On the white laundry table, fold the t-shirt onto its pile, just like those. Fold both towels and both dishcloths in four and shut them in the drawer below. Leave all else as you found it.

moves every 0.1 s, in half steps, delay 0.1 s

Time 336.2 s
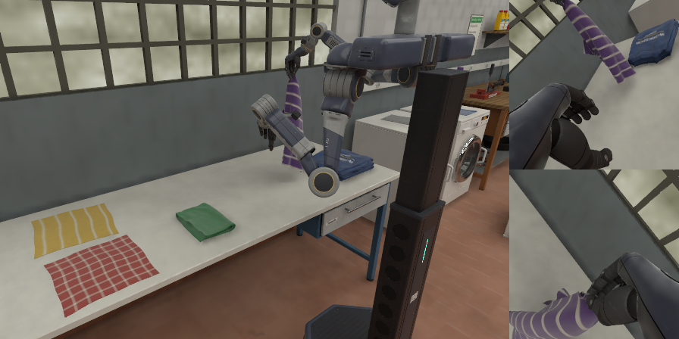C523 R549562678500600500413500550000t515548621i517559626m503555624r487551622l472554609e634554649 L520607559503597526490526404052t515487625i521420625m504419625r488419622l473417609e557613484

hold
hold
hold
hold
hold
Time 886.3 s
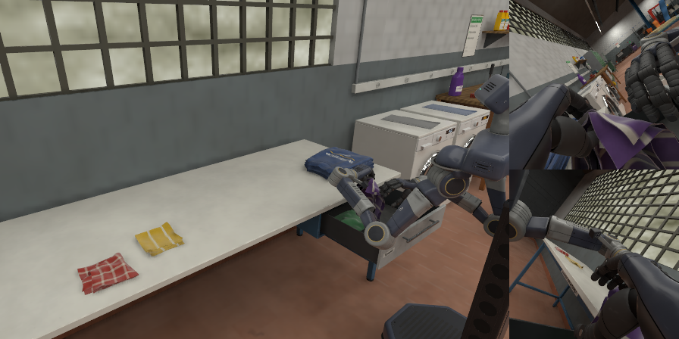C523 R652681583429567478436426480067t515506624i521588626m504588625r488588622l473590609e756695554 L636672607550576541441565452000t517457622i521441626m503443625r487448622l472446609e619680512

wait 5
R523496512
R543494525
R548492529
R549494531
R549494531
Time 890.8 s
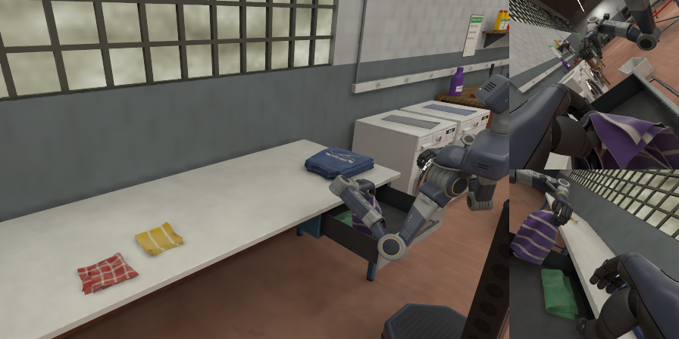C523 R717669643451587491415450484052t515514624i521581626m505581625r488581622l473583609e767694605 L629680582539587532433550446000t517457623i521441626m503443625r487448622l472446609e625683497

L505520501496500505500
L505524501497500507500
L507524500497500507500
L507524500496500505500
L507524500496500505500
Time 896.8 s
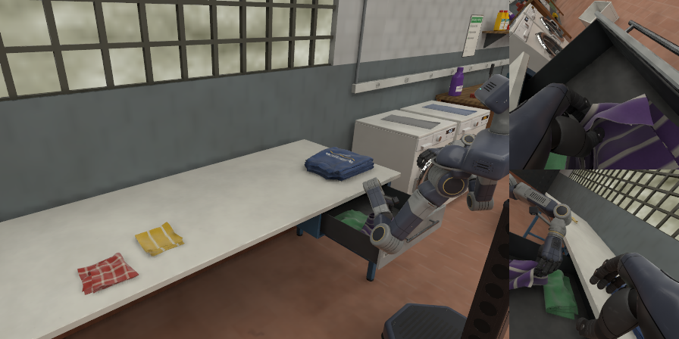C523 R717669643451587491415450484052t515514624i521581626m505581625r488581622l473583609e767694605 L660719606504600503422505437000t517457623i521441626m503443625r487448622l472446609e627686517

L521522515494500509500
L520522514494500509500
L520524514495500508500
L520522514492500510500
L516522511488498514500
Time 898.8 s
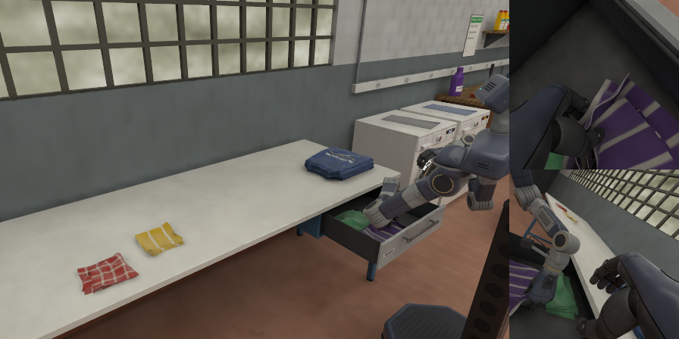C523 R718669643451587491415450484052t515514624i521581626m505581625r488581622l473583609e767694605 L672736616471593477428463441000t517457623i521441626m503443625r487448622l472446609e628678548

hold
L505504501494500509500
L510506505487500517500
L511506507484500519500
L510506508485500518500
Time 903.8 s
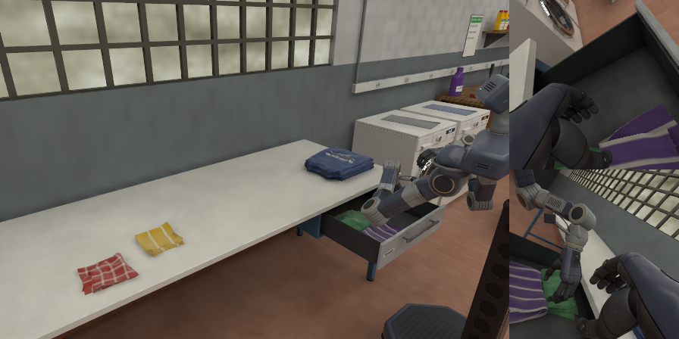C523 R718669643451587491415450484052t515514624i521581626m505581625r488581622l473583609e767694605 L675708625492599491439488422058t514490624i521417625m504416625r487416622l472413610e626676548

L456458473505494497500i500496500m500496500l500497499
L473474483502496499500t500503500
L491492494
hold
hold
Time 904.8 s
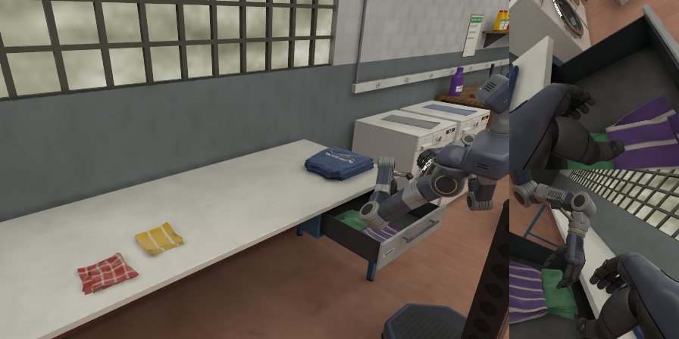C523 R718669643451587491415450484052t515514624i521581626m505581625r488581622l473583609e767694605 L667702622495600493441491420065t546477624i522394622m504399627r487405621l471408608e622677541

Lt497429454i503475484m501456477r496459478l490474481
Lt486456470i502488490r497474481
Lt486481487i500495495m500496496r499491493
Lt494498500i497507507m500510508r500502502
Lt496512509i491537525m499545521r501528517l500505503
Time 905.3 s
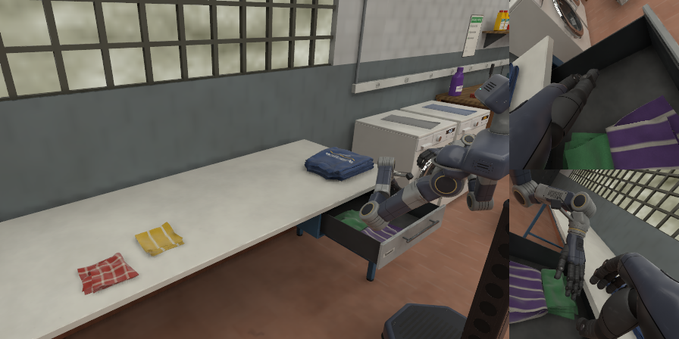C523 R718669643451587491415450484052t515514624i521581626m505581625r488581622l473583609e767694605 L667702622495600493441491420030t560399576i526358599m505350606r483359601l461381590e622677541

Lt490527512i491570528m500588503r504570514l505540515
Lt480539508i495579515m502591465r506592478l513573497
Lt468544495i499552502m502556453r506568452l515568467
Lt476532495m502517469r503528454l504536458
Lt487516494i500507498l505508473
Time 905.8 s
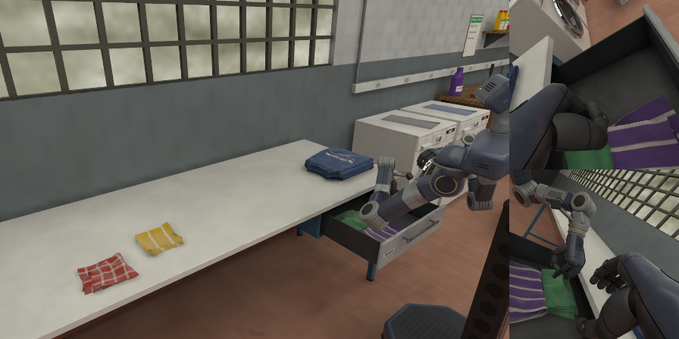C523 R718669643451587491415450484052t515514624i521581626m505581625r488581622l473583609e767694605 L667702622495600493441491420000t531444585i517445627m506456583r490459580l473459578e622677541

Lt496505498m500501494r500500492l503501493
R497502495502498499500t500497500i500502500m499502500r500503500l500502500 L499500494t497503498i500505499m500500495l501501496
R488516484506492487500e510498501 L492506475499504494500t497502499l501500497
R475530471510486475500t500496500i500504500m500504500r500504500l500504500e522494501 L486516454497510490500e496516455
R469536465513484471500t500496500r500503500l500502501e525492503 L483520445495512489500
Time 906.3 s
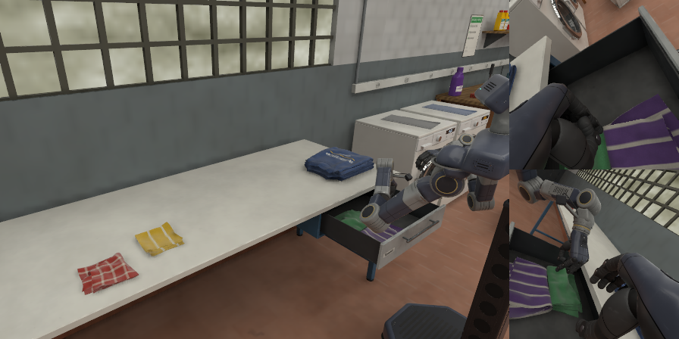C523 R716672641457590492412456479056t515511624i521582626m504583625r488583622l473585609e768694605 L666703618497600492439492421000t521456581i517453624m506457575r490460566l478461560e622678539

R471538464513484471500t500496500i500503500m500503500r500503500l500504500e526490508 L482520443494510490500
R472540466513484471500t500496500i500504500m500504500r500504500l500504500e527488514 L483520442494510490500
R470540467513484471500t500496500i500504500m500504500r500504500l501502500e529482520 L485520444494512490500
R470540467511484472500t500496500i500504500m500504500r500504500l500503499e529476529 L483520445494512490500
R472540466511484472500t500496500i500504500m500504500r500504500l500503499e528470539 L482520443494510490500
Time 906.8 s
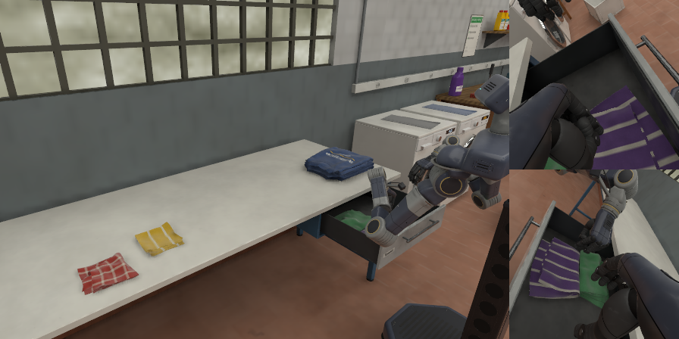C523 R708684632485599498409486461068t515505625i521588626m504589625r488589622l473591609e776690608 L662709603506599487430495428000t521456580i517453624m506457575r490460566l478461559e624684524

R472540466513484471500t500495500i500504500m500504500r500504500l499505498e524464551 L482520443494510490500
R471540464513484471500t500496500i500504500m500504500r500504500l499505498e511458561 L483520445494512490500
R471540464511484472500t500495500i500504500m500504500r500504500l500505498e490466560 L483522445494512490500
R470542467510484475500e471480548 L485522448494510490500
R473540472507490484500 L491522466496506493500
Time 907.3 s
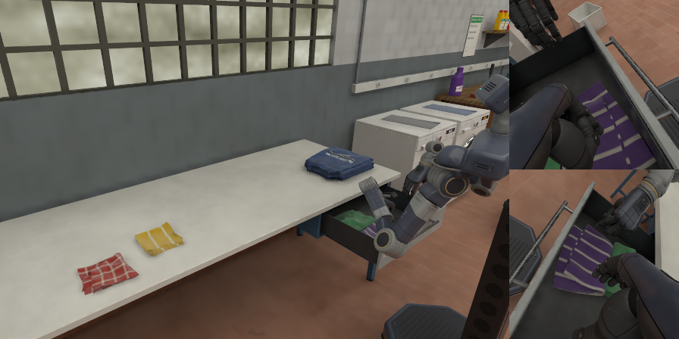C523 R701696624513599509417516447081t515498625i521595626m504595625r488595622l473595607e779681622 L657715587515597481423499436000t521456580i517453624m506457575r490460566l478461559e629688511

R479538477 L500522484
R481538481 L504522491
R481538481 L502522492
R480538482 L500524493
R480540482 L500524493
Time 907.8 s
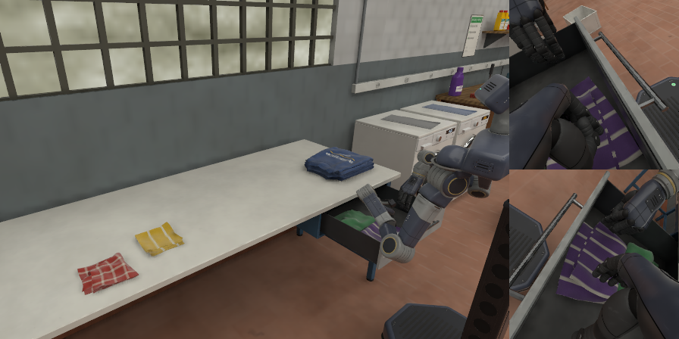C523 R695707618518598512419521445083t515497625i521595626m504595625r488596622l473597606e774683622 L657721583516597480422500437000t521456580i517453624m506457575r490460566l478461559e634690506

R480540482 L503522493
R480538482 L503522493
R479538480 L502524492
R481538481 L502524492
R481538481 L502522492
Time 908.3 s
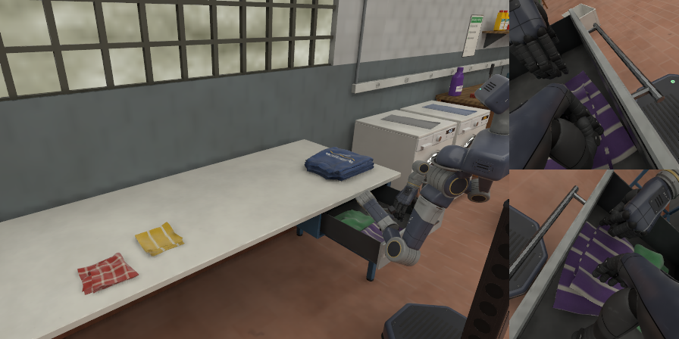C523 R689718613518598512419521445083t515497625i521595626m504595625r488596622l473597606e772687617 L657728581516597480422500437000t521456580i517453624m506457575r490460566l478461559e638692504

R480538482 L502522492
R480540482 L503524493
R481536484 L501522495
R489522490 L501512495
hold
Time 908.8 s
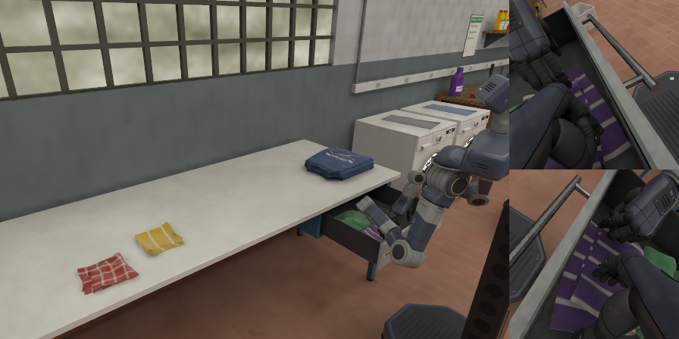C523 R684729609518598511419521445083t515497625i521595626m504595625r488596622l473597606e769690614 L657734580516597480422500437000t521456580i517453624m506457575r490460566l478461559e642693502

R502498499
hold
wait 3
R500498500
hold
hold
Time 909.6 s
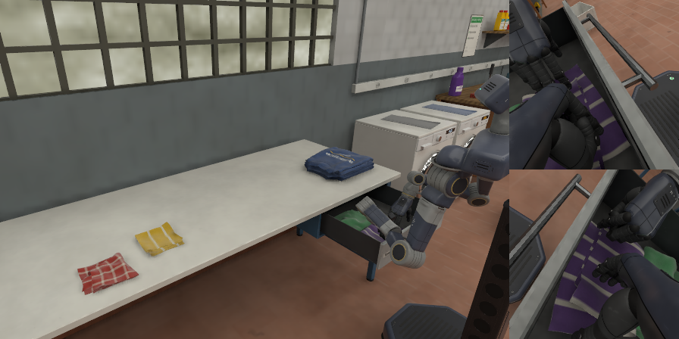C523 R684729609517598512419521445083t515497625i521595626m504595625r488596622l473597606e768690614 L657734580516597480422500437000t521456580i517453624m506457575r490460566l478461559e642693502

hold
R501506497 L502508499
R499514498 L502518499
R499518498 L502520496
R501520497 L502520496
R501518497 L501520497
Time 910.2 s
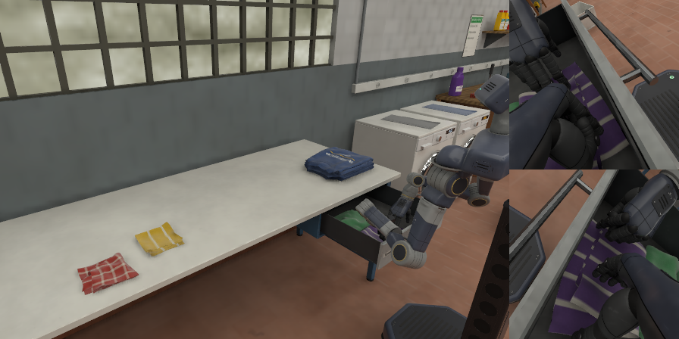C523 R683731609518598512419521445083t515497625i521595626m504595625r488596622l473597606e768690613 L658737579516597480422500437000t521456580i517453624m506457575r490460566l478461559e643694502

R499516498 L502518499
R499514498 L502514499
R501510497 L502508499
R502506499 L502506499
R502506499 L502506499
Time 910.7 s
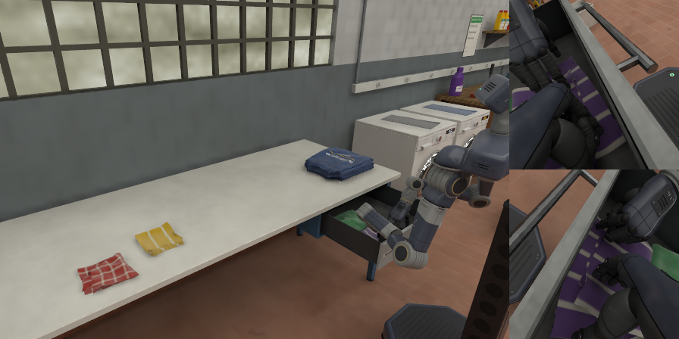C523 R683736608518598512419521445083t515497625i521595626m504595625r488596622l473597606e769691611 L658742579516597480422500437000t521456580i517453624m506457575r490460566l478461559e644694502

R502508499 L502506499
R500508500 L501508497
R500506500
R499506498
R501506497
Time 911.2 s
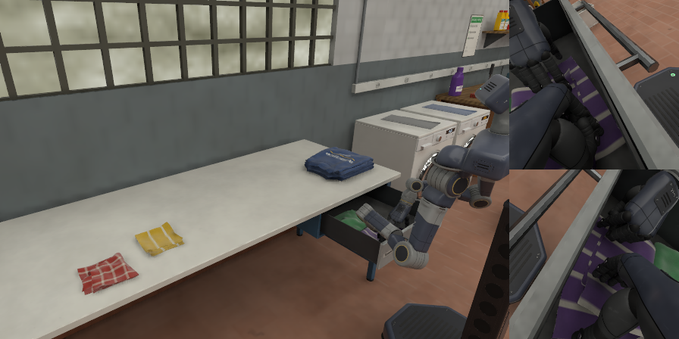C523 R683738609518598512419521445083t515497625i521595626m504595625r488596622l473597606e769691611 L658742580517597480422500437000t521456580i518455624m506457575r490460566l478461559e645694502

R502504499
R502504499m500501500 Li499496501
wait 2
Ri500501499m500502500 Li499495502
Li499492502
R504502502i501502499 Li499494502
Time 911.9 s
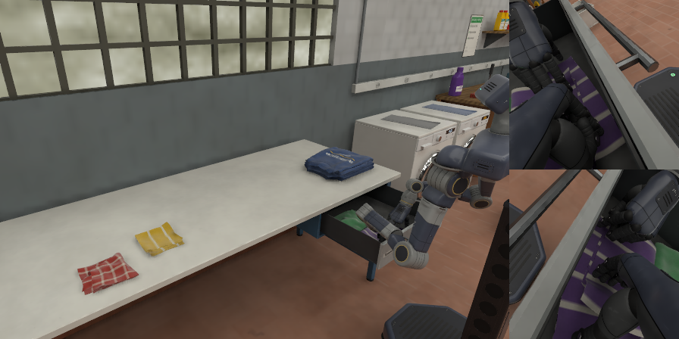C523 R683739608517598511419520445083t515497625i521595626m504595625r488596622l473597606e769691610 L658742579517597480422500437000t521456580i518455623m506457575r490460566l478461559e645694502

R508502505 L499508498
R510502505m500502500 Li499494502
R511502507i500500501 Li499493502
R512502509 Li499492502
R512502509 Li498491502
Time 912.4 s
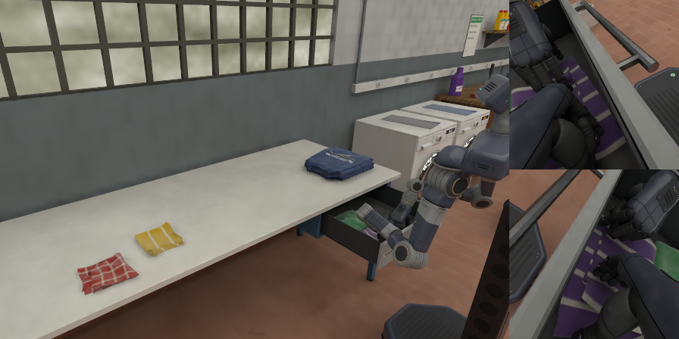C523 R684739610517598511419520445085t515497625i521598625m504598625r488596622l473597606e771691610 L658742580517597480422501437000t521456580i518455624m506457575r490460566l478461559e644694502

R511502507i500497501m500499501 Li498492502
R512502509m500498501
R512502509m500497501 Li498491503
R513502511i500497500
R513502511m500496500
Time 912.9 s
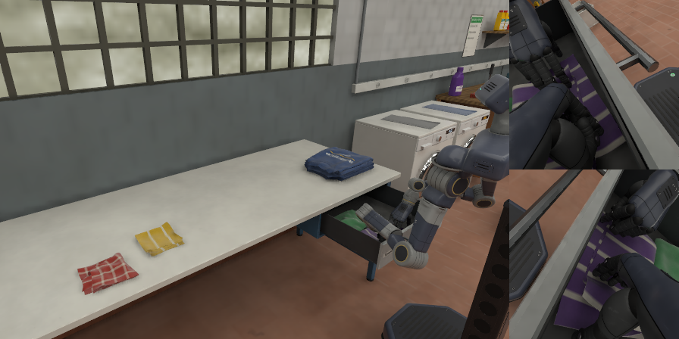C523 R687739611516598511419520445085t515497625i521597626m504599625r488596622l473597606e773690610 L658742579517597480422501437000t521456580i518454624m506457575r490460566l478461559e644694502

R512504509m500496500 Li498490503
Rm500496500
R507502503 Li498489503
Ri499499500
Rm500497501
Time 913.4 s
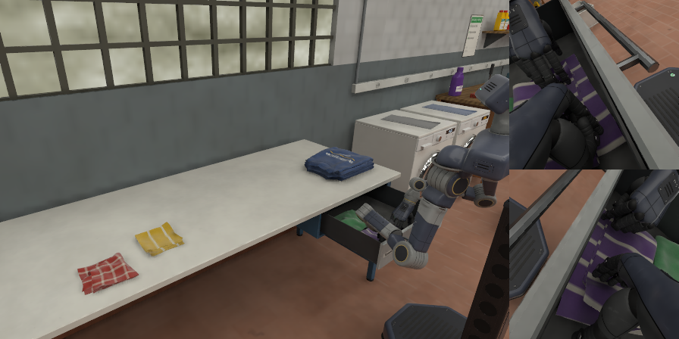C523 R689739613516598511419520445083t515497625i521595625m504596625r488596622l473597606e774690610 L658742580517597480422501437000t521456580i517453624m506457575r490460566l478461559e644694502

R503502501
R505502504i500500499 Li498489503
R511502507i500501500
R515502510
R514502512m500497500 L501510497
R514502512
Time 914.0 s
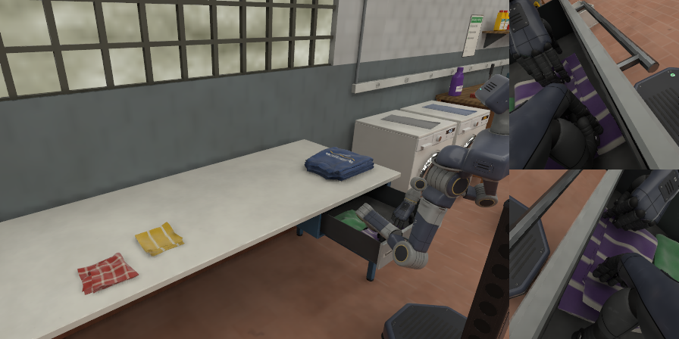C523 R690739614516598511419520445084t515497625i521596625m504596626r488596622l473597606e776689610 L658742580517597480422501437000t521456580i517452624m506457575r490460566l478461559e644694502

R513502511
R515502510i501500500m499498500
R515502510
R513502511
R513502511m500499500
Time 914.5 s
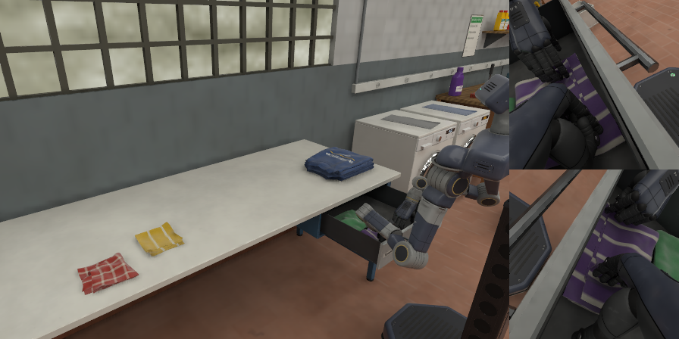C523 R693739617517598511419520445083t515497625i521596625m504595625r488596622l473597606e778688611 L658742579517597480422501437000t521456580i517452625m506457575r490460566l478461559e644694502

R515502510
R515502510i500499500m500499500
R512502509m500499500
Rm500500499
Rm501500500
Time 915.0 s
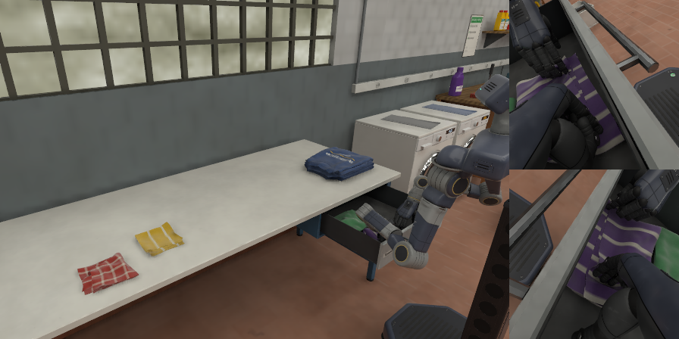C523 R696739619517598511419520445083t515497625i521596625m504595625r488597622l473597606e781687611 L658742580517597480422501437000t521456580i517452625m506457575r490460566l478461559e644694502

Ri500499501
Ri500498501m500500501r500500499
hold
Rr500499500
Ri500498500
R503500501
R503492501
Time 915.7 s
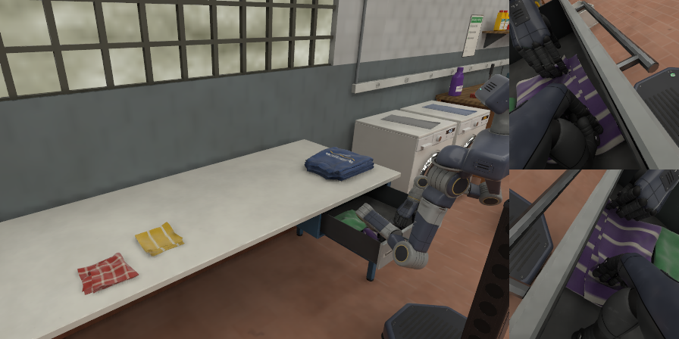C523 R696739619517598511419520445084t515497625i521596626m504596625r488597621l473597606e781687611 L658742580517597480422501437000t521456580i517452625m506457575r490460566l478461559e644694502

R500486500
R499482498i500501500
R501478502
R503474510
R503470517 Li498491502
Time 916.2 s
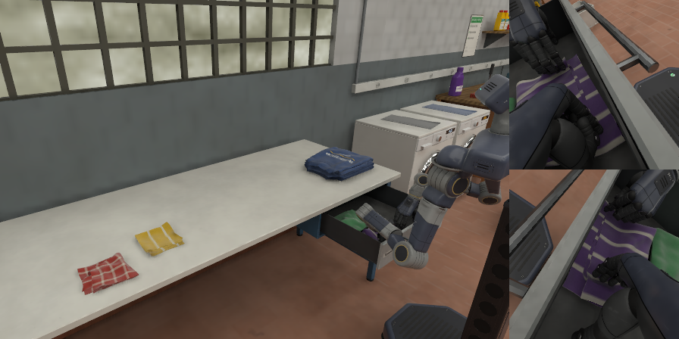C523 R696735619517598512419521445083t515497625i521596626m504596626r488596622l473597606e780686612 L658742580517597480422501437000t521456580i517452625m506457575r490460566l478461559e644694502

R504470518
R504470518
R506470517
R503474512
R501486506 Li499493502
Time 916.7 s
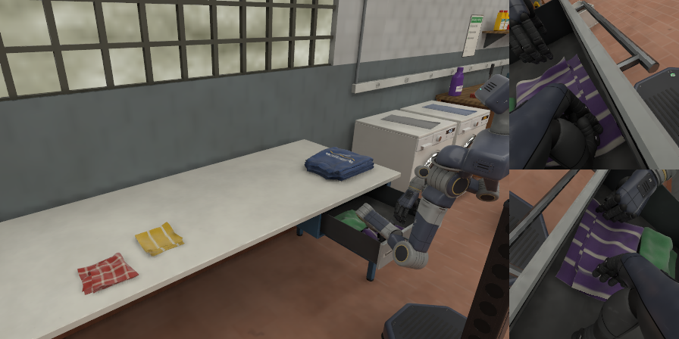C523 R698727624517598512419521445083t515497625i521596626m504596626r488596622l473597606e780684616 L658742580517597480422501437000t521456580i517452624m506457575r490460566l478461559e644694502

Li499494502
Li499496501
Li499497501
Li500499501
Rt500502500i500499500m500498500r500498500l500498501 Li500499500
R497502499491496505500t501504501m500499500 Li500502499
R494504501483492510500t500501500 Li500502499
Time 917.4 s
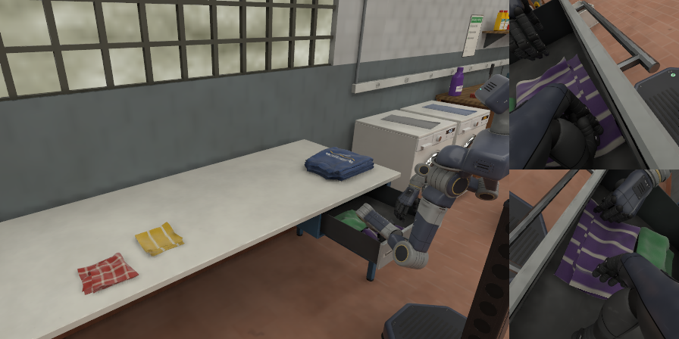C523 R698725625517598512419521445083t515498625i521596626m504595626r488596622l473597606e780684617 L658742580517597480422501437000t521456580i518453624m506457575r490460566l478461559e644694502

R492504502479490515500t500502500r500498500l500498501 Li500503499
R492504502477488516500t500512501i500494501m500496500r500496500l500496501 Li500502499
R492504502476490515500t500503500i500496500 Li500502499
R489504502476490515500t500501499m500495499r500496500l500497501 Li500502500
R489506502477490516500t500498499i500499499m500496500
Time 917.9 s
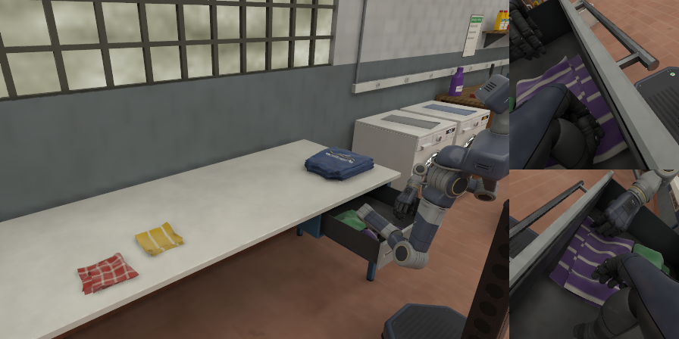C523 R695726625504600493423499436069t515507626i521591626m504592626r488591622l473591608e779685616 L658743580516597480422500437000t521456580i519460621m506457575r490460566l478461559e645694502

R492506502479488515500t500501500i500497500m500495500r500496500l500497501 Li500501500
R492506502478488514500t500504500i500496500
R491506501478490514500t500505500i500498500m500499500r500497500l500498501
R495512499485494509500t501515499i500493500m500497499 Li500499500
R498518497t500502500i500497500m500498500l500498500e493498504 Li500498501
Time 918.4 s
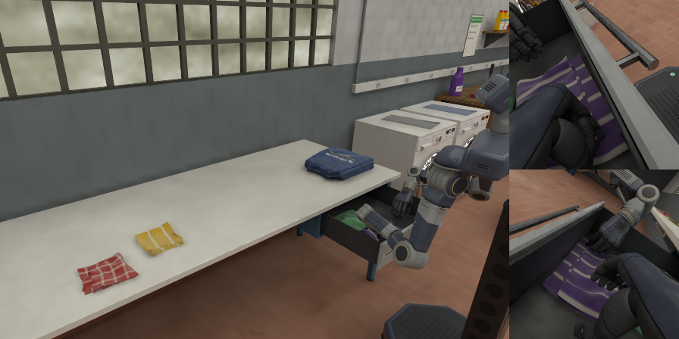C523 R692728626492595471432474431064t515508625i521587626m504586625r488586621l473589609e774685619 L658743579516597480422500437000t521456580i519462620m506457575r490460566l478461559e645694502

R500520496t500504500i500496500m500497500 Li499497501
R500522496t500495500i500501500m500500501r500499500
R499522494t500497500l499500500 Li499497501
R498520497i500500499m500499500r500498500l499499500 Li499497502
R498520497t500499500i500499500m500499500
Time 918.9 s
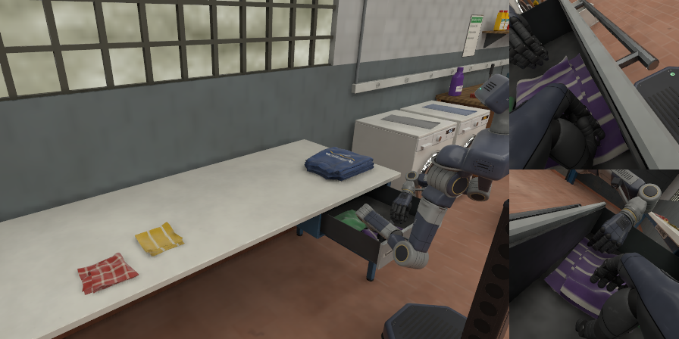C523 R691733625491594468433471432057t515511625i521583626m504584626r488585622l473587609e773686618 L658743579516597480422500437000t521456580i519461620m506457575r490460566l478461559e645694502

R500520496
R501512497
hold
R500500500 Li499496501
hold
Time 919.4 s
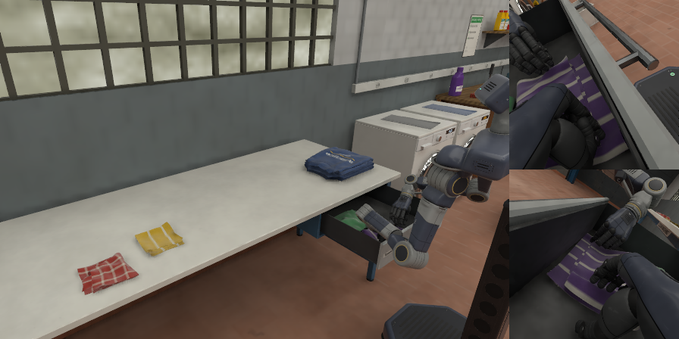C523 R691737624491594468433471432057t515511625i521583626m504583626r488583622l472585609e772687618 L658743579516597480422500437000t521456580i519461621m506457575r490460566l478461559e645694502

R501500497 Li499494502
R501500490499498498500
R503502482495498496500
R504502476494498494500 Li499496502
R504502476494496494500 Li499497502
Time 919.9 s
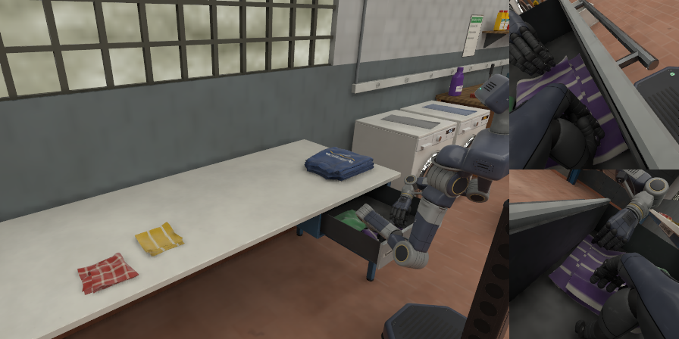C523 R691738622493594467433471431057t515511625i521583626m504583626r488583622l472585609e771687617 L658743579516597480422500437000t521456580i519460620m506457575r490460566l478461559e645694502

R504504476494496494500
R504504476493498492500 Li499498501
R504504476493498492500
R504502476494498494500
R500502481498498497500e499500503
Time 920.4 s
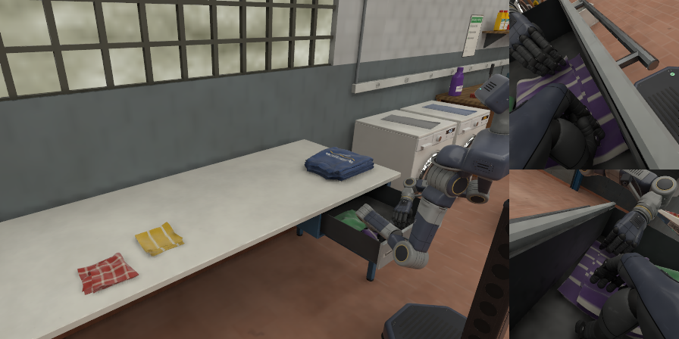C523 R692739616500592461433471431057t515511625i521583626m504583626r488583622l472585609e770688616 L658743579516597480422500437000t521456580i519461620m506457575r490460566l478461559e645694502

R494502487
R489502490
R489502490
R489502490 Li500498501
R489502490t498501500
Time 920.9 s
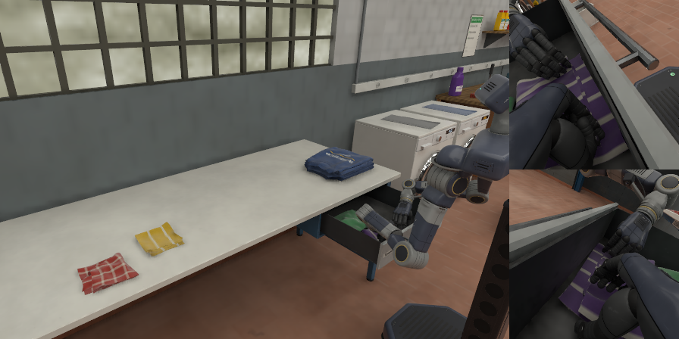C523 R691739612502592460433471431058t516510625i521583626m504583626r488583622l472585609e770688616 L658743579516597480422500437000t521456580i519461620m506457575r490460566l478461559e645694502

R489502490
R489502490 Li500499501
R492502491
R493498492498500501500 Li499499501
R491496494t498501500
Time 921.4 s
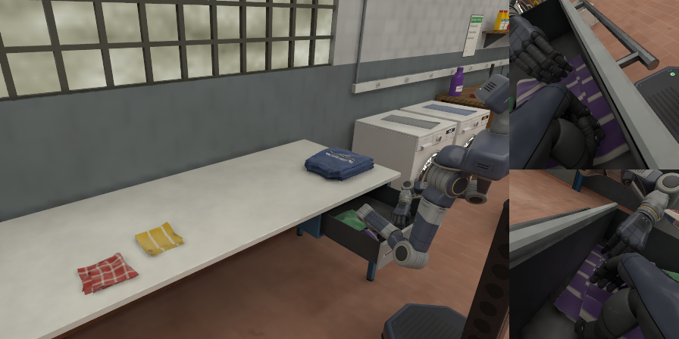C523 R688739610502592460433472431057t516510625i521583626m504583626r488583622l472585609e768688616 L658743579516597480422500437000t521456580i519462620m506457575r490460566l478461559e645694502

R491494494 Li499498501
Rt501500500
Rt501500500 Li499497501
hold
Li499496502
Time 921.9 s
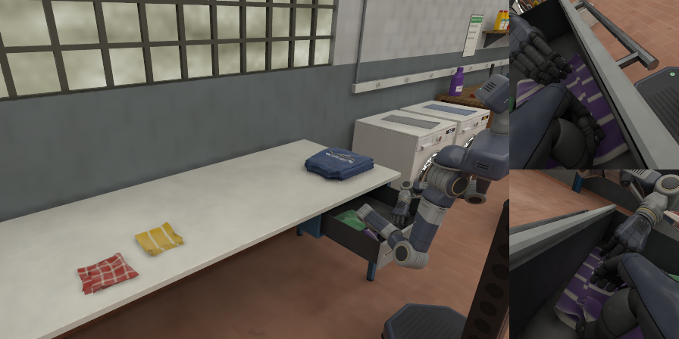C523 R687738609502591460433471431057t515511625i521583626m504583626r488583622l472585609e767689616 L658743579516597480422500437000t521456580i519462620m506457575r490460566l478461559e645694502

hold
R502496499
R502492499
R503492501 Li499496502
R503492501 Li499495502
R503490501
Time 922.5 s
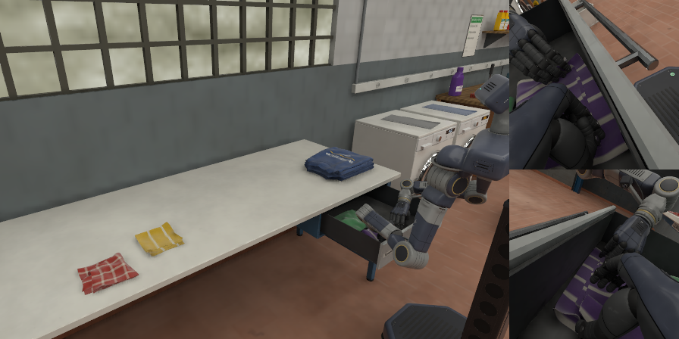C523 R687737609502591460433471431057t515511625i521583626m504583626r488583622l472585609e768688616 L658743579516597480422500437000t521456580i519461621m506457575r490460566l478461559e645694502

R503490501
R499490498 Li498495502
R496492498
R495492496
R495490496
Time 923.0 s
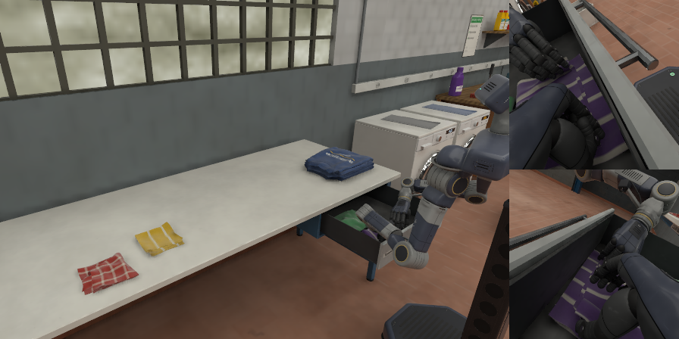C523 R687735610502591460434471431057t515511625i521583626m504583626r488583622l472585609e768688617 L658743579516597480422500437000t521456580i519461620m506457575r490460566l478461559e645694502

Li499495502
Li499496502
hold
hold
R499502498t500502500i500499500m500499500r500495500l500495500 Li499497502
R497506499t500507500i500497500m500498500r500494500l500494500
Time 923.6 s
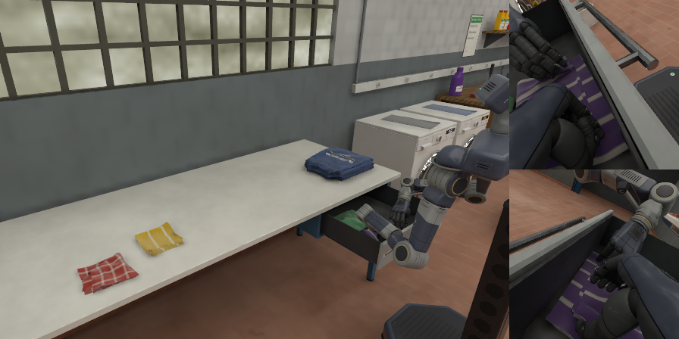C523 R686734609502591460433471431057t515511625i521583626m504583626r488583622l472585609e768688617 L658743579516597480422500437000t521456580i519461620m506457575r490460566l478461559e645694502

R497508499t500502500i500499500m500499500
R498508501t500506499i500496499m500497499r500496500l500497500
Rt500501500i500499500m500499500 Li499496502
R503502501t500506500i500497500m500498500l500498500 Li499495502
R504502502t500499500i500500501m499500500r500499500
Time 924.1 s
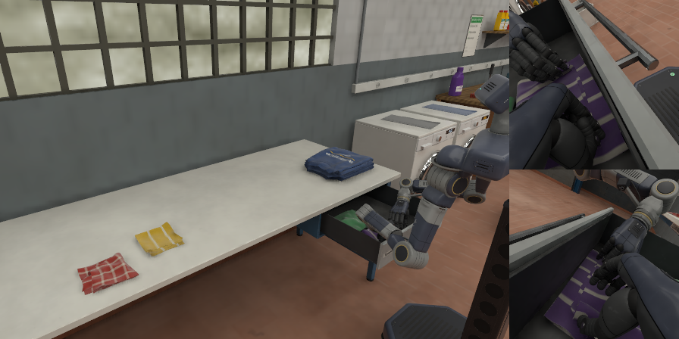C523 R686735609502591460433471431048t515517624i521579625m504580625r488576622l472578609e767688617 L658743579516597480422500437000t521456580i519461621m506457575r490460566l478461559e645694502

R504502502t500504500i500497500m500498500r500498500l500498500
R504500502t500501500i500496500m500496500r500499500l500499500 Li498493503
R504500502t500504500i500494500m500495500r500497500l500497500
R504500502m500495500
R504500502t500504500i500495500m500495500r500496500l500496500
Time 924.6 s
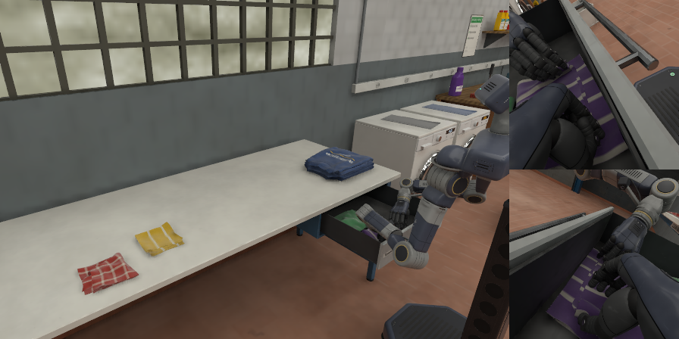C523 R686736610502591460433471431039t515521624i521573626m504575625r488573622l472575609e767688617 L658743579516597480422500437000t521456580i519460621m506457575r490460566l478461559e645694502

R504500502m500495500
R504502502t500504499i500496499m500499499r500495500l500494500 Li498493503
R504502502t500502500i500497500m500497500r500497500l500497500
R504500502t500502500i500498500m500499500r500495500l500495500
R504500502t500505499i500497499m500498500 Li498493503
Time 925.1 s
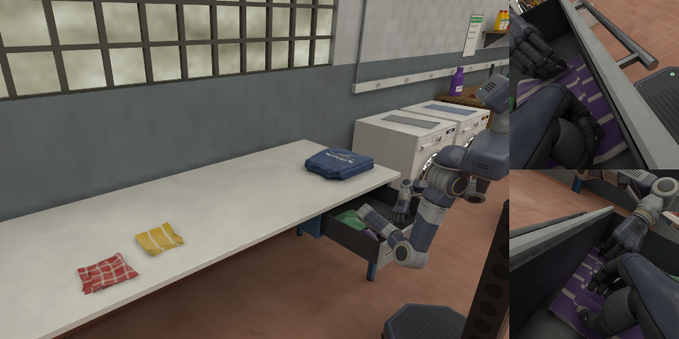C523 R687736611502591460433471431029t516525624i521568625m504570625r488568622l473569609e768688617 L658743579516597480422500437000t521456580i519460621m506457575r490460566l478461559e645694502

R504500502t499504500i500496500m500495500r500497500l500497500
R504500502i500496500e504496507 Li498492503
R504500502t500502501m500495501r500497500l500497500
R504500502t500503500i500497500m500495500 Li498491503
R504500502t500504500i500496500m500495500r500496500l500496500
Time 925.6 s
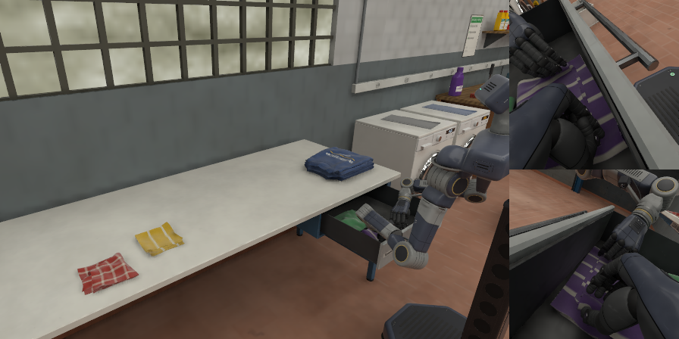C523 R688737612502591460433471431019t515530624i521563625m504564626r488563622l473565609e768688618 L658743579516597480422500437000t521456580i519459621m506457575r490460566l478461559e644694502

R504502502t500504500m500495499
R504502502t500503499i500499499m500499499r500495500l500495500 Li498493503
R504500502t500502500i500497500m500497500r500497500l500497500
R504500502t500502499i500499500m500499500r500495500l500495500 Li498494502
R504500502t501507498i500496499l500497500
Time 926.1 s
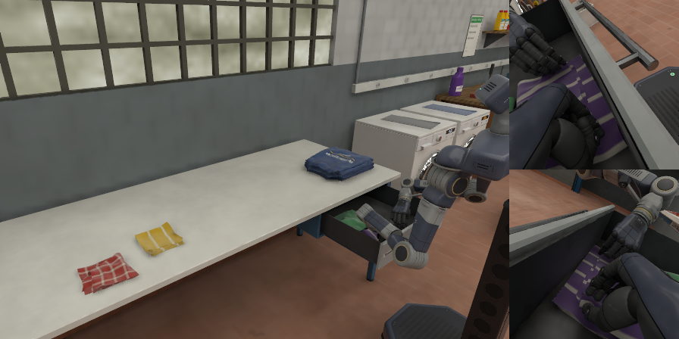C523 R689737613502591460433471431009t515534624i521559625m504559625r488557622l473559609e769688618 L658743579516597480422500437000t521456580i518459622m506457575r490460566l478461559e644694502

R504500502t501512496i500494498m500497499l500497500 Li498495502
Rt501511497 Li499495502
Li499496502
R502500499i500497499r500499500l500499500 Li499497502
Rt500505499i500496499m500498500r500498500 Li499498501
